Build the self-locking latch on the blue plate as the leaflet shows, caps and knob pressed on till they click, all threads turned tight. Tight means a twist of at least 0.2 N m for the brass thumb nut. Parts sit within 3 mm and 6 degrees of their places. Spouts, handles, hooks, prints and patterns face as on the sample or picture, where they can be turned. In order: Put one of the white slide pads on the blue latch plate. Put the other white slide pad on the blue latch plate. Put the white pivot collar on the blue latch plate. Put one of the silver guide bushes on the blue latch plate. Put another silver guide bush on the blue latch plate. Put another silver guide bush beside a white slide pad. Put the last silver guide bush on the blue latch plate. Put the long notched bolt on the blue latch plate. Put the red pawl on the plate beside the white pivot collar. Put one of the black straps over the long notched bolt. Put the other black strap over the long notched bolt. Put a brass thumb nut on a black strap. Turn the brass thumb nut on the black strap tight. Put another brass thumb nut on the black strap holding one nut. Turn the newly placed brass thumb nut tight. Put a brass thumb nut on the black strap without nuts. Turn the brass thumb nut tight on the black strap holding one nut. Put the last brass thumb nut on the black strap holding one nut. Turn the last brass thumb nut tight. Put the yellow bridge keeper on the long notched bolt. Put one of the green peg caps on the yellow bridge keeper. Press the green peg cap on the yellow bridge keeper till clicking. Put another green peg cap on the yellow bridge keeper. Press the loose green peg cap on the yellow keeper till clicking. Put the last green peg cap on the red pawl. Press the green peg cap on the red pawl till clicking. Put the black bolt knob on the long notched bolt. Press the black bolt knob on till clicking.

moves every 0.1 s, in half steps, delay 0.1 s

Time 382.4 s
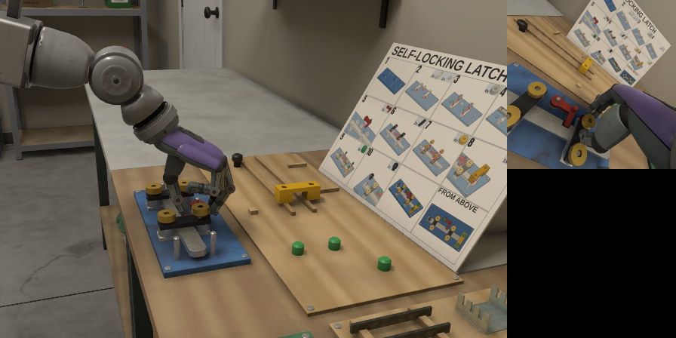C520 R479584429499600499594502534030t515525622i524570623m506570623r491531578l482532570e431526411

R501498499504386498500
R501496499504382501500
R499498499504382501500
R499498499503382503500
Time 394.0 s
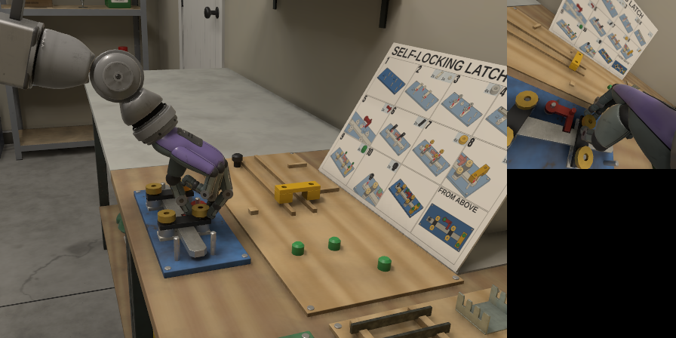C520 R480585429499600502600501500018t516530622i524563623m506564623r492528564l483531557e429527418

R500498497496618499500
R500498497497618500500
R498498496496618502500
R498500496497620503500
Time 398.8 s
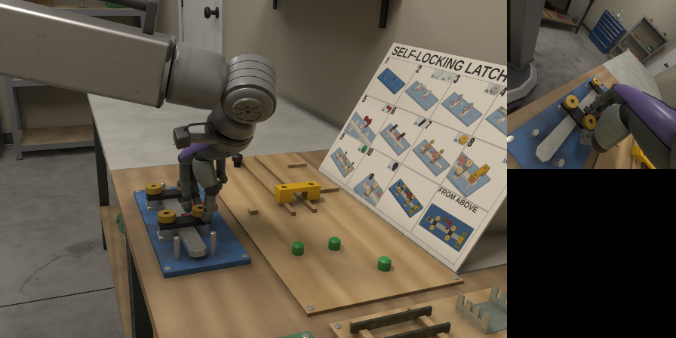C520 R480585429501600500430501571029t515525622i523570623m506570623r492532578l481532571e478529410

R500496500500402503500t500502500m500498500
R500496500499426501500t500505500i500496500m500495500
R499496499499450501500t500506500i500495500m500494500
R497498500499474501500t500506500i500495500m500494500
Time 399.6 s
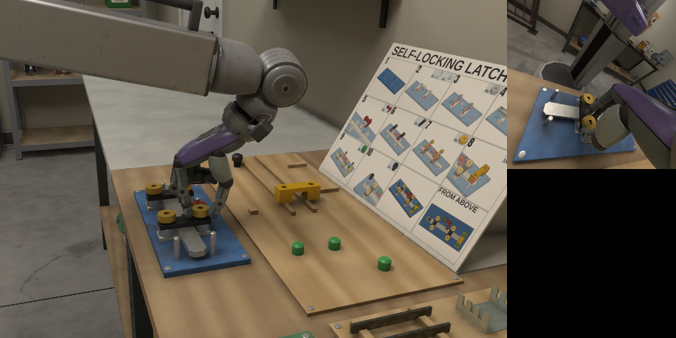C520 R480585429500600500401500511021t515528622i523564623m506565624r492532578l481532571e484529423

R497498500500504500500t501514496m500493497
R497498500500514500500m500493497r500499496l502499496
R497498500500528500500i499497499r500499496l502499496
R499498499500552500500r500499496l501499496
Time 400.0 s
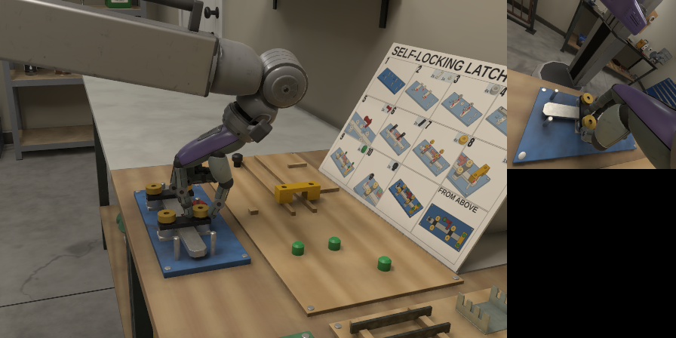C520 R480585429500600500401500517018t516530622i524563623m506564623r492530574l483531566e484529421

R497498500501576499500t500511497r500499496l501499496
R497498500501598499500t500512496r500499496l501499496
R497498500501612499500r500499496l501500497
R497498500500618500500r500499496
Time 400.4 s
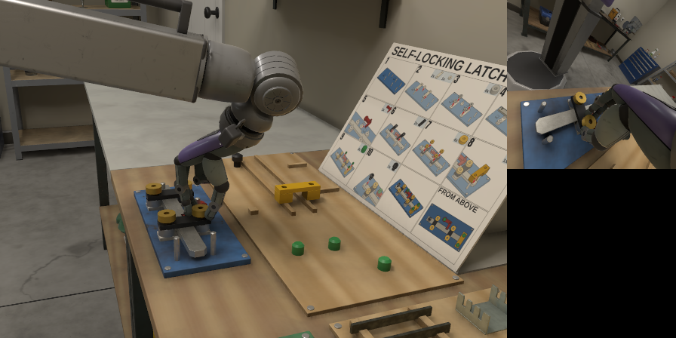C520 R480585429500600499424501564018t515530622i523563622m506564623r492529570l484530561e477529408

R497498500501618499500m499492497r500499496l500501498
R497498500501618499500
R497498500501618499500r500500496l500501499
R499498499501618499500
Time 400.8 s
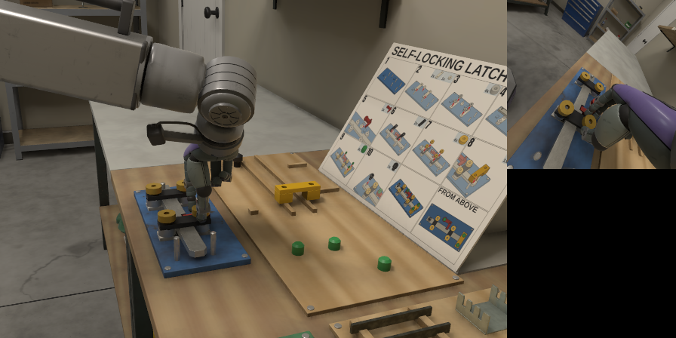C520 R480585429499600499492501600018t515530622i523563622m506565623r492528566l483531558e459528399

R499498499500618497500
R499498499499618499500
R499498499499616499500
R499498499498610496500
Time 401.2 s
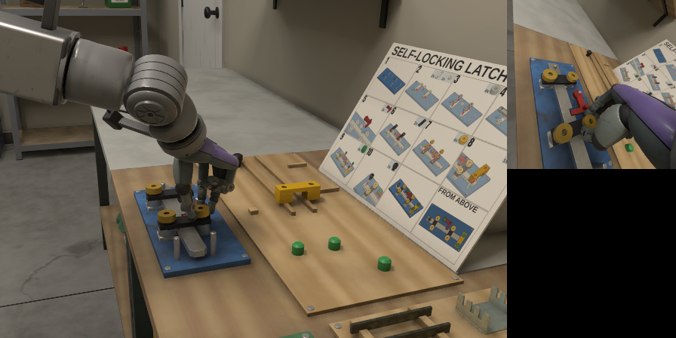C520 R480585429498600500558501582018t515531622i523563622m506565623r492528565l483531557e443528401

R499496499498602496500
R499498499497598497500
R499498499497598500500
R499498499497602500500
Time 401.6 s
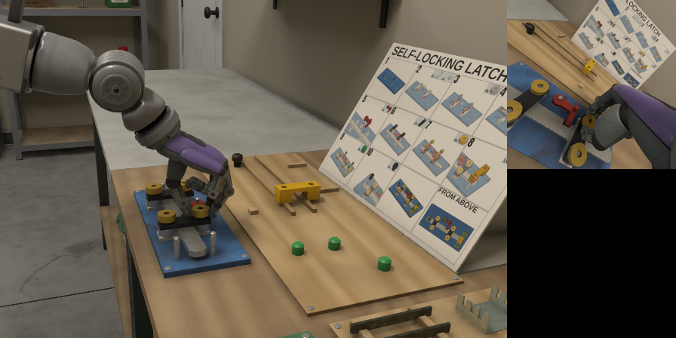C520 R480585429499600501599501517018t516531622i523564622m506565623r492528565l483531557e430527416

R500498497496610499500
R500498497496616499500
R500496497496618499500
R500496497497618500500
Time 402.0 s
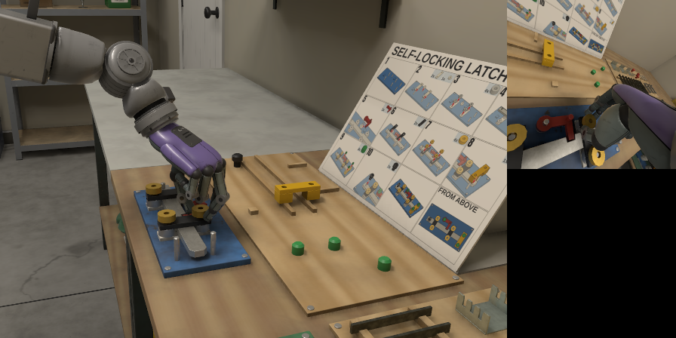C520 R480585429499600501584501446018t516531622i523564623m506565623r492528565l483531557e433528433

R500496497497620500500
R498496496499618501500
R498496496499620501500
R498496496499618501500t498511497i499495499r499500498l501500500
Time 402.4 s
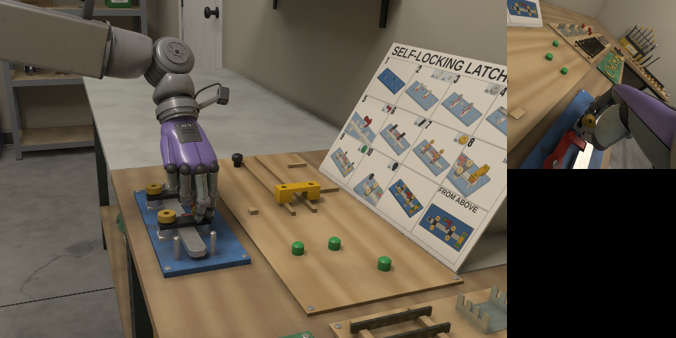C520 R480585429500600501520501402018t516530622i523564622m506565623r492528565l483531557e451528445

R497496497499616501500
R497496497500612503500
R496496499500602503500
R496496499500580503500t500507498i500498500m500496499r500500499
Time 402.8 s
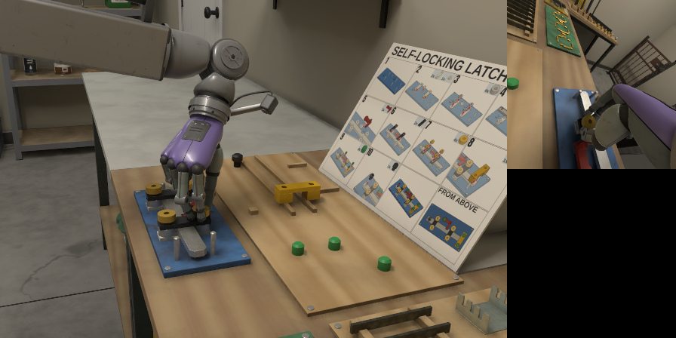C520 R480585429501600500454501411019t515530622i523563622m506564623r492528564l483531557e466529445

R496496499500556500500t500501500i500501500m500499500r500501500l500500501
R497496500500532500500t501500500m500501500r500500501l500500501
R497498500500514500500t500499500i500501500r499500500l501500500
R499498499i500501500m500501500r500500499l501500500
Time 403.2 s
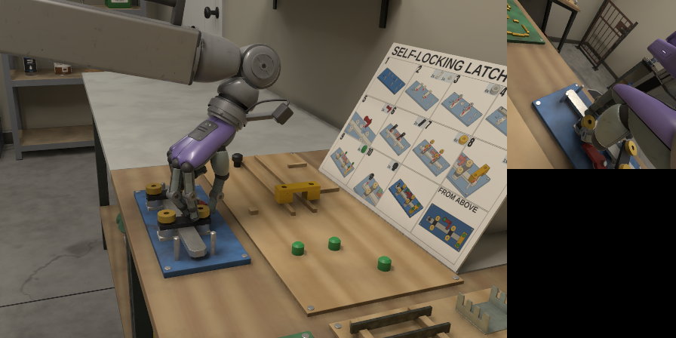C520 R480585429500600500422500438021t515528623i523564623m506565623r492529565l483531557e476529440

Rt500499500i500501500m500502500r500500499
Rt500497499i500504500m500504500
Rt500497499
Ri500502500r500500501l500500501
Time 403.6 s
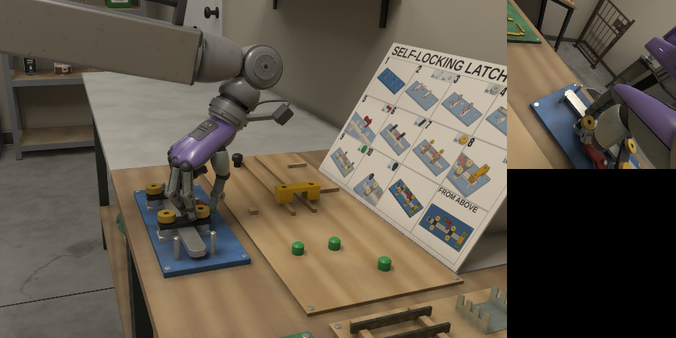C520 R480585429500600500421500439027t515525622i524567623m506569623r492528565l483531557e476529440

R499498499500492500500t500499500i500501500r500500504l499500505
R499498499500480500500i500501500r499502509
R499500499500456500500t500501500l500501509
R500500500501434499500r499502508l500501507
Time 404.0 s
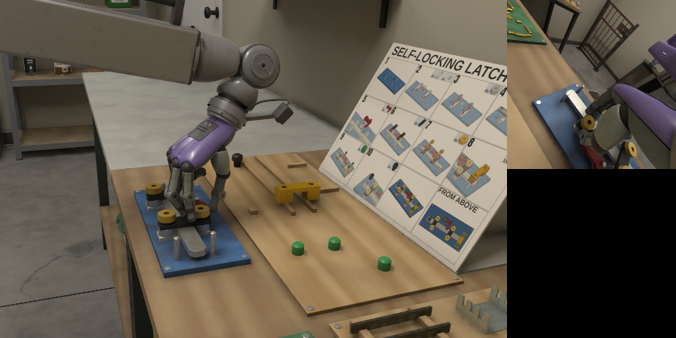C520 R480585429500600500429500429029t515524622i524569623m506569623r491530573l482531562e474529442

R499498501501410499500i500501500l500502507
R499496501500394500500r500501503l500501502
R497496500499384499500l500501502
R497496500499382499500l500500503
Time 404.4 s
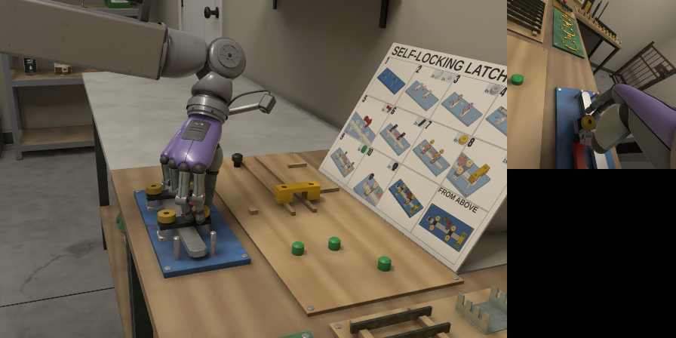C520 R480585429499600501478500402029t515525622i524570623m506569623r491531577l482532568e463529446

R497498500499380499500
R497498500500380500500l500500502
R497498500501382499500
R499496499501382499500
